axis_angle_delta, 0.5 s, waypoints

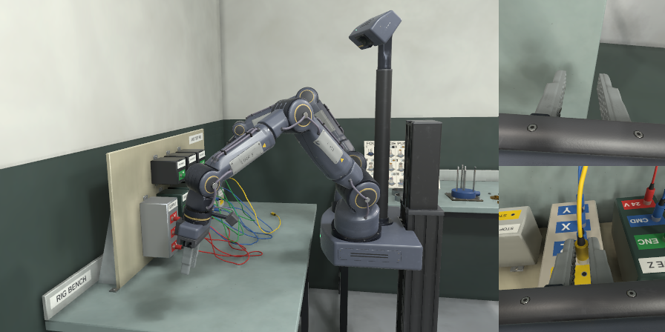R 613 -267 227, 36 0 -93, 0 100 0, 14. L 485 570 163, 21 0 -98, 1 100 0, 34. Base. Camera 137 1500 574, 20 -97 -16, -98 -20 -2

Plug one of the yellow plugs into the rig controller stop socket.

right position: 2.5 -0.1 0.2; rotation: -0.13 -0.03 0.99 0.5; gripper: 0.0
left position: 0.0 0.0 0.0
base: 0.0 0.0 0.0
